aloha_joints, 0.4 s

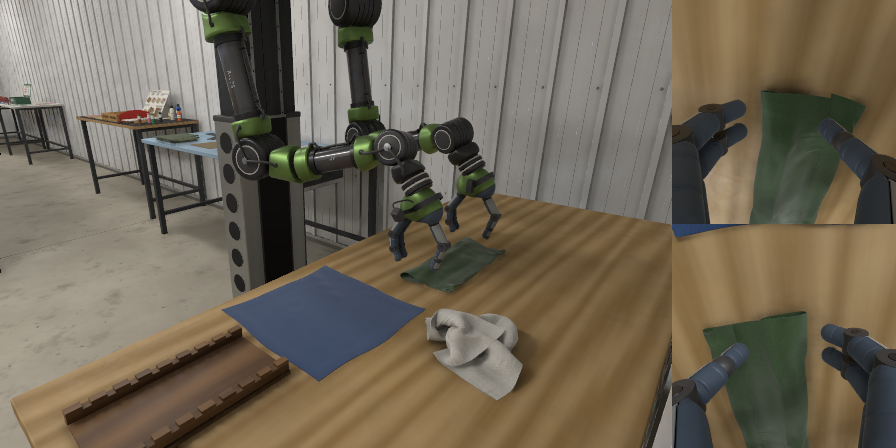R joints -17 5 99 -12 -66 -162, 542 -101 907, -2 0 -100, -100 0 2, 65, tips 0 -41 145, 12 41 147, -12 42 147. L joints -13 4 100 -12 -67 -162, 542 137 908, -2 0 -100, 100 7 -2, 64, tips 0 40 146, 12 -41 147, -12 -41 147. Torso joints 718. Base. Camera 980 -808 1279, -65 68 -34, 73 69 -1
[-0.224, 0.065, 1.747, -0.203, -1.161, -2.831, 0.51, 0.000, 0.040, 0.146, 0.012, -0.041, 0.147, -0.012, -0.041, 0.147, -0.297, 0.085, 1.721, -0.205, -1.156, -2.826, 0.52, 0.000, -0.041, 0.145, 0.012, 0.041, 0.147, -0.012, 0.042, 0.147, 0.718, 0.000, 0.000, 0.000]

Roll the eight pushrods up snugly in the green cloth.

[-0.224, 0.065, 1.747, -0.203, -1.161, -2.831, 0.39, 0.000, 0.033, 0.145, 0.012, -0.036, 0.146, -0.012, -0.035, 0.146, -0.297, 0.086, 1.721, -0.205, -1.156, -2.826, 0.46, 0.000, -0.038, 0.145, 0.012, 0.037, 0.147, -0.012, 0.037, 0.147, 0.718, 0.000, 0.000, 0.000]
